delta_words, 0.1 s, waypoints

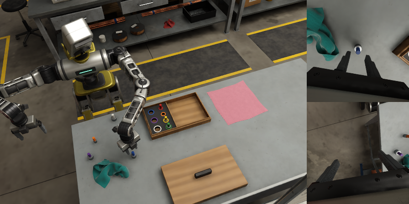R -710 1026 639, 0 100 0, 95 0 30, 110. L -205 1150 595, 1 100 1, 77 -1 64, 41. Base. Camera 1238, -6 78 62, 100 8 0

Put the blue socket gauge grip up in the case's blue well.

R right 1 L down 8 tipleft 1
